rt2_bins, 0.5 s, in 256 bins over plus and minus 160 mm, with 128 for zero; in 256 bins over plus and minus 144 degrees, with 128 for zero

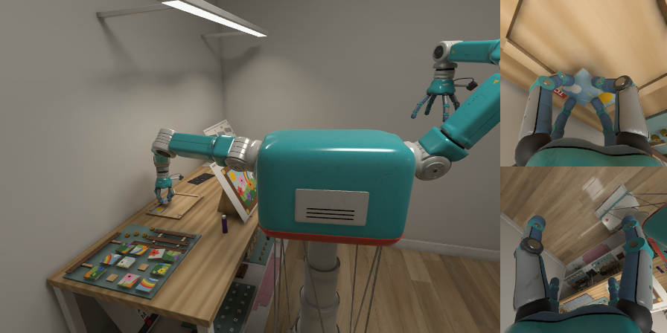R 280 -395 464, 0 0 -100, 0 100 0, 126, tips 0 -73 123, 72 0 123, 0 72 123, -72 0 123. L 313 760 44, 0 9 -100, -15 -99 -9, 37, tips 0 24 122, 26 0 122, 0 -27 123, -27 0 122. Base. Camera -792 84 654, 92 19 -35, 18 -98 -4

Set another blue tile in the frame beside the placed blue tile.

0 128 128 128 128 128 128 0 128 128 128 128 128 128 128 128 128 128 128 128 125 128 120 129 127 128 210 128 128 128 128 128 128 128 128 128 128 128 128 128 128 128
